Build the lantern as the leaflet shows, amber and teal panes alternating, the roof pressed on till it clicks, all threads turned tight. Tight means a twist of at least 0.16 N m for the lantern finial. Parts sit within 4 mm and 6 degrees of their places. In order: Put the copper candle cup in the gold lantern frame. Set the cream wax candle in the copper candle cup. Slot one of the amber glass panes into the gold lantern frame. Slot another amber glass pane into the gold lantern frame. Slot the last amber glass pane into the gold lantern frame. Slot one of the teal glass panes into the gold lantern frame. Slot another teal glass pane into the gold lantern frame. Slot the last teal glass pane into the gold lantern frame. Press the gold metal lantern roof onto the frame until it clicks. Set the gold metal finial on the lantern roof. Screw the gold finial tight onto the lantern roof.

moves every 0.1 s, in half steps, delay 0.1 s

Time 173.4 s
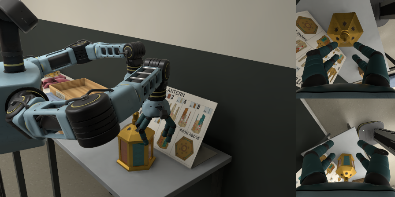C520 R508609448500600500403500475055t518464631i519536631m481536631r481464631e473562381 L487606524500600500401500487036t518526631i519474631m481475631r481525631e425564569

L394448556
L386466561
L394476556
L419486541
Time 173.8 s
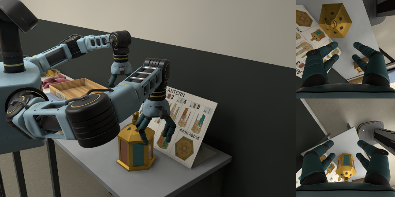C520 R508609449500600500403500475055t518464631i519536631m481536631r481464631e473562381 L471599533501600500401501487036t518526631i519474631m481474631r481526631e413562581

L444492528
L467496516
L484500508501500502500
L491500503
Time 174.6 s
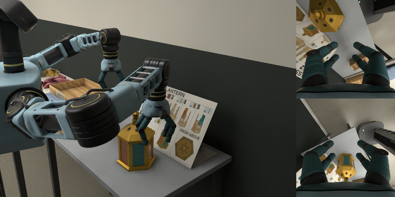C520 R508609448500600500403500475055t518464631i519536631m481536631r481464631e473562381 L464598536500600500401500487036t518526631i519474631m481474631r481526631e408562585

hold
hold
hold
hold
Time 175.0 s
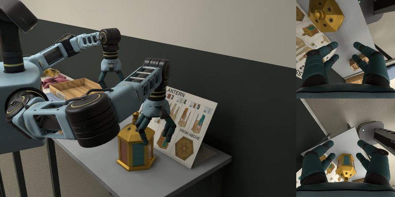C520 R508609448500600500403500475055t518464631i519536631m481536631r481464631e473562381 L464598536500600500401500487036t518526631i519474631m481474631r481526631e408562585

done
